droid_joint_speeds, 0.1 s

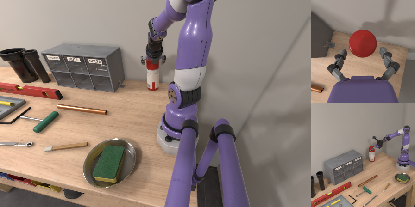R joints 53 -7 135 14 11 13, 157 -310 157, 20 -66 -73, -96 -29 0, 82. Camera 17 316 418, 15 -76 -63, -98 -20 0

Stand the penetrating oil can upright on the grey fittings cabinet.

[0.10, 0.39, 0.03, -0.08, -0.43, 0.03, 0.00]
